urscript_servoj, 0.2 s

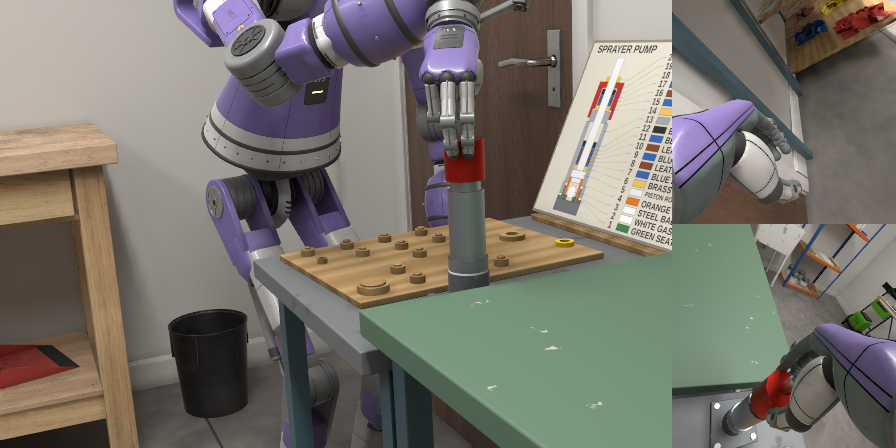R joints 88 24 -43 76 15 -106 73, 648 -247 976, 0 0 -100, 59 -81 0, 40, tips 14 18 124, 24 74 126, 6 73 125, -10 43 55. L joints 17 30 -59 47 -91 -26 151, 197 276 435, 0 0 -100, -100 1 0, 34, tips 15 -22 124, 21 -72 125, 4 -71 126, -12 -72 122. Torso joints 430. Base. Camera 1365 -990 1121, -78 59 -22, 62 78 -7
servoj([1.5352, 0.4203, -0.7524, 1.3189, 0.2661, -1.8515, 1.2825]) # right
rq_move(148) # right
set_thumb([0.014, 0.018, 0.124]) # right
set_index([0.024, 0.074, 0.126]) # right
set_middle([0.006, 0.073, 0.125]) # right
set_ring([-0.010, 0.043, 0.055]) # right
servoj([0.2999, 0.5218, -1.0285, 0.8268, -1.5932, -0.4487, 2.6396]) # left
rq_move(164) # left
set_thumb([0.015, -0.022, 0.124]) # left
set_index([0.021, -0.072, 0.125]) # left
set_middle([0.004, -0.071, 0.126]) # left
set_ring([-0.012, -0.072, 0.122]) # left
set_torso([0.430])
set_base([0.000, 0.000, 0.0000])

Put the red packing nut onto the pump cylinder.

servoj([1.6351, 0.2750, -0.7710, 1.0346, 0.1745, -1.9918, 1.5818]) # right
rq_move(188) # right
set_thumb([0.016, 0.037, 0.120]) # right
set_index([0.023, 0.065, 0.124]) # right
set_middle([0.006, 0.065, 0.123]) # right
servoj([0.2987, 0.5237, -1.0263, 0.8316, -1.5901, -0.4478, 2.6352]) # left
set_thumb([0.015, -0.022, 0.125]) # left
set_index([0.021, -0.071, 0.125]) # left
set_middle([0.004, -0.072, 0.126]) # left
set_ring([-0.012, -0.073, 0.122]) # left
set_base([0.000, 0.000, -0.0003])
